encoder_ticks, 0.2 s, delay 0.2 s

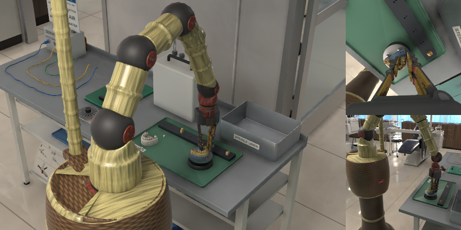R joints -29 35 37 82 0 27 134, 541 281 81, 0 0 -100, 96 -26 0, 24. Torso joints 418. Base. Camera -417 -1181 1355, 41 74 -54, 88 -48 0
1721,2449,2464,2976,2046,2350,3575,24,418,0,0,2048

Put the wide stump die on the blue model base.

1721,2449,2463,2974,2046,2352,3575,24,418,0,0,2048
